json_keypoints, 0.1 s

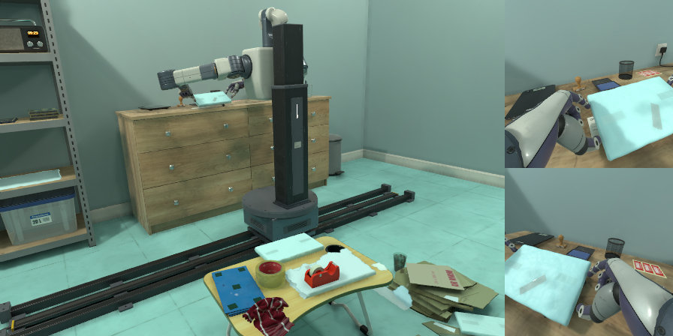R 603 -58 851, 18 56 -81, 97 2 23, 36, tips 15 16 124, 20 90 125, 6 44 75, -10 40 66, -22 40 59. L 613 225 848, 20 -57 -80, -97 3 -26, 32, tips 15 -16 124, 20 -91 126, 5 -35 75, -9 -33 67, -20 -34 60. Base. Camera -1504 1181 978, 80 -53 -27, -56 -82 -5
{"right": {"points": [581.4, -124.8, 948.0, 576.1, -58.3, 844.4, 630.5, -57.2, 857.5], "thumb": [14.6, 16.0, 124.5], "index": [19.8, 90.3, 125.2], "middle": [5.7, 43.6, 74.6], "ring": [-9.8, 40.3, 66.1], "little": [-21.7, 39.6, 59.1]}, "left": {"points": [589.5, 293.1, 943.5, 588.3, 225.6, 841.0, 638.4, 224.1, 854.5], "thumb": [14.5, -15.8, 124.4], "index": [19.5, -90.8, 126.1], "middle": [5.5, -34.8, 75.5], "ring": [-9.5, -33.1, 67.1], "little": [-20.0, -34.2, 60.4]}, "base": [0.0, 0.0, 0.000]}

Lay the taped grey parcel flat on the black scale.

{"right": {"points": [570.0, -123.1, 938.7, 577.2, -56.0, 835.6, 629.5, -54.5, 855.4], "thumb": [14.7, 16.0, 124.5], "index": [22.0, 90.5, 125.7], "middle": [6.2, 43.1, 74.0], "ring": [-9.8, 40.4, 66.2], "little": [-20.8, 39.7, 58.8]}, "left": {"points": [577.6, 291.0, 932.8, 589.4, 223.0, 831.3, 637.2, 221.1, 851.4], "thumb": [14.6, -15.9, 124.4], "index": [22.4, -90.1, 126.1], "middle": [5.5, -35.1, 74.8], "ring": [-9.7, -33.5, 66.5], "little": [-20.0, -33.8, 60.5]}, "base": [0.0, 0.2, 0.000]}
